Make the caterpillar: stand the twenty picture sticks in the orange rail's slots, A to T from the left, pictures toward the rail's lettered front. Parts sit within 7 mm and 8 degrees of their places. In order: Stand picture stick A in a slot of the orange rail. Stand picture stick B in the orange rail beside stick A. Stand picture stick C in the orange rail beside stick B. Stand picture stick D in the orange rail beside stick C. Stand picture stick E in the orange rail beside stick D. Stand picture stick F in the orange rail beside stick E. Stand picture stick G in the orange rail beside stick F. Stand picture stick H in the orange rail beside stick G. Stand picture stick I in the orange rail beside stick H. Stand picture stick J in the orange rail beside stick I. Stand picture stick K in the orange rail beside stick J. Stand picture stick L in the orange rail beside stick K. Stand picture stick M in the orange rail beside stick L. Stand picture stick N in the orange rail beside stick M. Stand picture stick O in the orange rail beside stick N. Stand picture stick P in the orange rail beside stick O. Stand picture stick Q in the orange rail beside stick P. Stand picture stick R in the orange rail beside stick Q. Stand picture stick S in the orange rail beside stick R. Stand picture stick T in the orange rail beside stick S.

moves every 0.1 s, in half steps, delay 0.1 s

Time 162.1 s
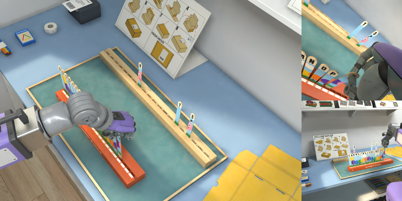C550 R485728408497600495585506553000t518541603i520552602m507532570r492528565l483531557e442682384

R503510497
R501510497
R499512498
R499510498
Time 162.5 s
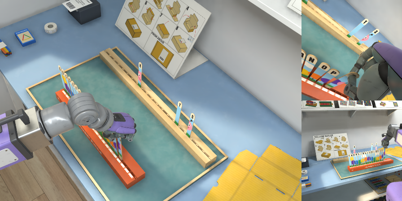C550 R486730408497600493585506552000t518541603i520552602m507532570r492528565l483531557e442683384

R499510498
R499510498
R499512498
R499512498
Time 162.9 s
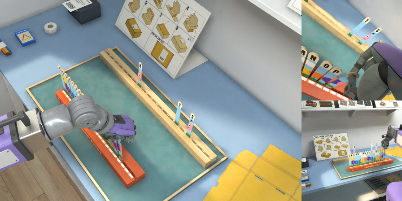C550 R486733408497600493585506552000t518541603i520552602m507532570r492528565l483531557e442685384

R499512498
R499512498
R499510498
R499510498
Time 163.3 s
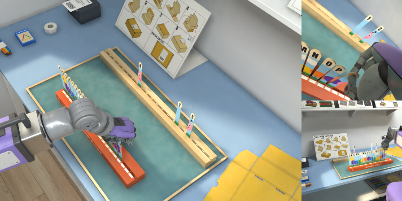C550 R486735408497600493585506552000t518541603i520552602m507532570r492528565l483531557e442687384

hold
hold
R499498498
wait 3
Rt502515490i503486488m500501499r500500498
hold
Rt501510494i502491493r500500499
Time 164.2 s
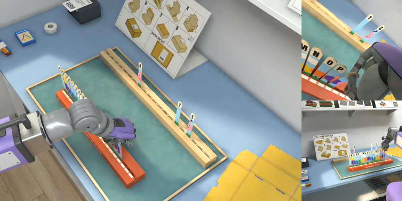C550 R485736408497600493585506552000t518541603i520552602m507532570r492528565l483531557e442688384

R500500500t500502499i500498499m500499501r500500501
Rt500499500i500501500
hold
Rt500499500i500501500r500500499
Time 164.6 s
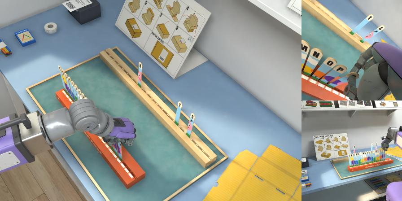C550 R486736408497600493585506552000t517539604i520553602m507532571r492528566l483531557e442688384

Rt500499501r500500499
R497494499t500496500i500503501
R497480499t500492501i498511503m500501503r500500503l500500502
R498464501t500491499i498512503m500502510r500499505l499500508
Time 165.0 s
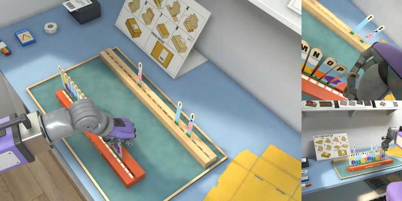C550 R485736408497600493585506552000t517536604i520555603m507532571r492528566l483531557e442688384

R502450506t500494500i498507501m500503513r499502508l500500506
R504448520t500499500m499503510r499502506l500501509
R507460547m499503506r500501504
R512478573503500501500t500502500m500501503r500501503l500501505
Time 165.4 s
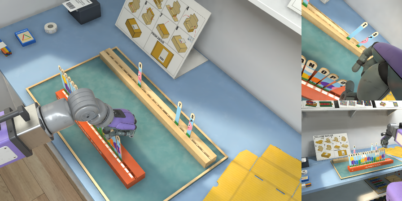C550 R486727411497600493585506552005t517530604i518565605m506535584r491530574l482531566e443682386

R515490594m500501502r500501502
R516496602503500501500r500501502l500501502
R516498607503500501500l500501502
R518500606505500502500
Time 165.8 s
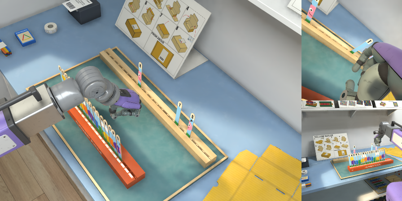C550 R489725429496600494585506552004t517531604i518565605m506536586r492531578l482532569e447679400

R518500608505498502500
R518500606505498502500
R516500607505500502500
R516500607505500502500
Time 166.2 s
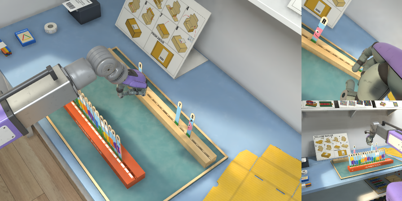C550 R493726450495600496585507553004t517531604i518565605m506536586r492531578l482532570e453679418

R517502604
R516504602504500500500
R515506594
R513506586
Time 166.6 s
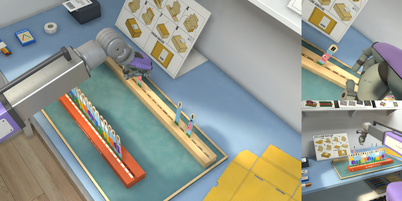C550 R496727471493600498585507552004t517531604i518565605m506536586r492531578l482532570e458679436

R511506571
R509508557
R506508539
R503506523
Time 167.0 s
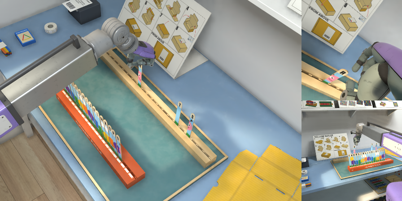C550 R498729485494600499585506552004t517531604i518565605m506536586r492531578l482532570e461680450

hold
hold
hold
hold
hold
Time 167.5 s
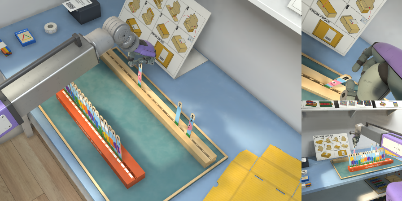C550 R499729487494600499585506552004t517531604i518565605m506536586r492531578l482532570e462681453

R497496499
hold
hold
hold
R502518499501500502500t500502500i500497500
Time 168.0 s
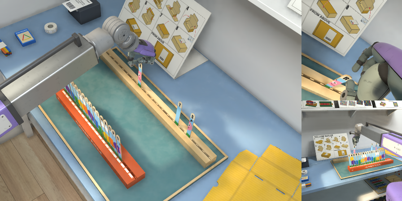C550 R499729487494600499585506552004t517531604i518565605m506536586r492531578l482532570e462681453

R504536500t500504500i501495499
R504536500t500504500
R502520499t500503500i501495499
R498508496t500502500i500496499
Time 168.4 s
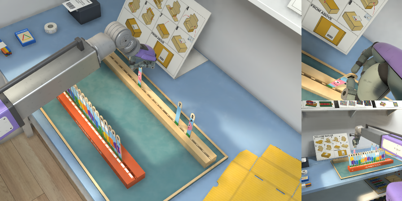C550 R499735488493600499585507553000t517535604i519560604m506536586r492531578l482532570e463686453

Rt500502500i500496499
Rt500502500i500496499
R501496497t500503500i501496499
Rt500503500
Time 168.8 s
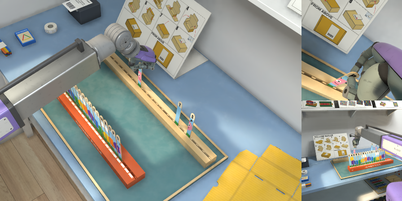C550 R499736487493600499585506552000t517538604i519555603m506536586r492531578l482532570e463687453

Rt500503500i500498500
Rt500501499i500498499
Rt502507494i502492494m500499497r500499497l501500498
Rt502513490i503487490m500498496r500499496l501499496
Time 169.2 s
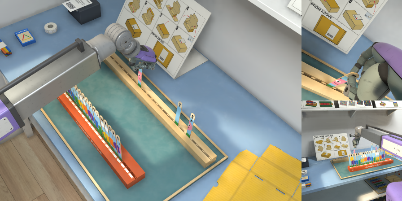C550 R499736487493600499585506552000t517540604i520553603m506536586r492531578l482532570e463687453

R499490498t502515489i503487489m500498496r500499496
R499474498t502516490i503487490m500498496r500499496l501499496
R498456496m500499496r500499496l501500496
R498442494m500499496r500499496l501500496
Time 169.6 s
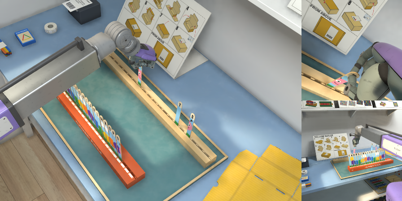C550 R499733487493600499585506552000t518541603i520552601m506534581r492530574l483531565e463685453

R485444480i503486489m500499496r500499496l501500496
R463456459m500499496r500499496l501500496
R456474430498498501500m500499496r500499496l500500496
R469488402497498499500m501499496r500499496
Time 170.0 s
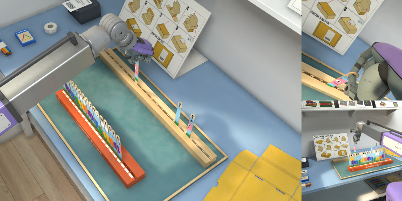C550 R495724483493600499585506553000t518541603i520552602m506532576r492528569l484531559e460677450

R488496381497500499500
R500500374497500499500m500500497r500500497
R508500372495500498500
R510500373
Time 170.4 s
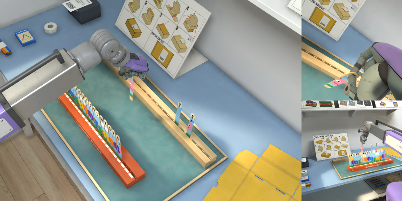C550 R493724461494600498585506553000t518541603i520552602m507532572r492528566l483531557e455677431

R511500375495500498500
R511502375497500497500
R509504376495500498500
R505506376
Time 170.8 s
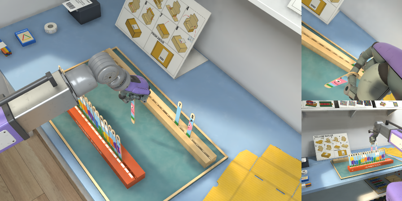C550 R495724436496600495585506553000t518541603i520552602m507532571r492528565l483531557e454677411

R498506379497500497500
R491508388
R482510403
R476510421
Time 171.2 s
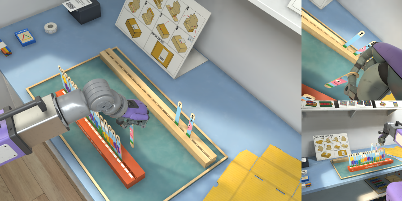C550 R494726414498600494585505553000t518541603i520552602m507532571r492528565l483531557e452679392

R473510442
R473508464
R480504480
R490502491
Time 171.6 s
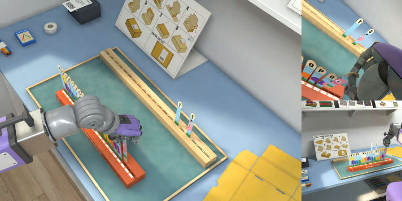C550 R489728404498600494585505553000t518541603i520552602m507532571r492528565l483531557e446681381

R497500497498500501500
hold
hold
hold
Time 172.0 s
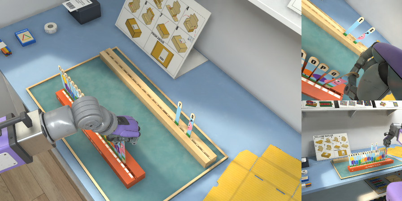C550 R488728404497600493585506553000t518541603i520552602m507532571r492528565l483531557e445682381

R499498498
R501500497
R503504497
R505508496502502499500
R503510497
R501512497
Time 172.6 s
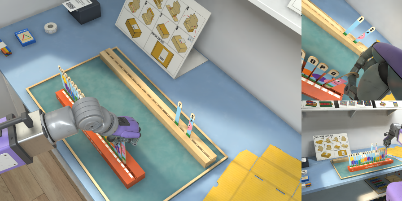C550 R489729403497600493585506553000t518541603i520552602m507532571r492528565l483531557e446682381

R499512498500500500500
R499510498
R499510498
R499512498
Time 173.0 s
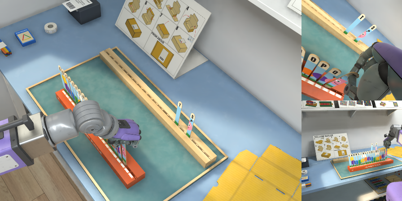C550 R489732403497600494585506552000t518541603i520552602m507532571r492528565l483531557e446685380

R499512498
R499512498
R499510498
R499510498
